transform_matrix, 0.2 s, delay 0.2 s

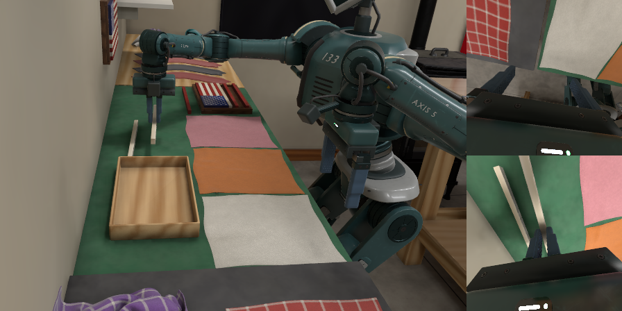R 526 -135 73, -1 0 -100, -100 4 1, 11. L 219 420 172, 0 0 -100, 0 -100 0, 110. Base. Camera 538 1061 535, -18 -89 -43, -98 16 8
right matrix: -0.038 -0.999 -0.005 0.526 -0.999 0.038 -0.002 -0.135 0.002 0.005 -1.000 0.073; gripper: 0.011
left matrix: 1.000 -0.001 0.004 0.219 -0.001 -1.000 -0.004 0.420 0.004 0.004 -1.000 0.172; gripper: 0.110
base: 0.000 0.000 0.000

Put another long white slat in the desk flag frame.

right matrix: -0.028 -1.000 -0.004 0.487 -1.000 0.028 -0.003 -0.186 0.003 0.004 -1.000 0.074; gripper: 0.008
left matrix: 1.000 0.000 0.004 0.219 0.000 -1.000 -0.004 0.420 0.004 0.004 -1.000 0.172
